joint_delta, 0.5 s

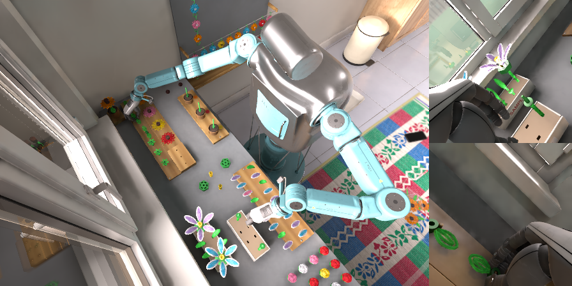R joints 57 38 -19 36 56 -49 -27, 635 -519 25, 0 1 -100, 100 -1 0, 9, tips 15 33 125, 24 55 125, 7 58 125. L joints 78 81 -71 128 63 -58 39, 470 312 202, 0 0 -100, -97 25 0, 28, tips 15 -25 124, 24 -68 126, 6 -68 125. Torso joints 229. Base. Camera 705 420 1248, -24 -40 -88, -82 57 -3

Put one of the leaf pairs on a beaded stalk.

R483528501581487459555491t500508499i499497499m500498499 L500500500500500500500499t500501500i500500500m500500500
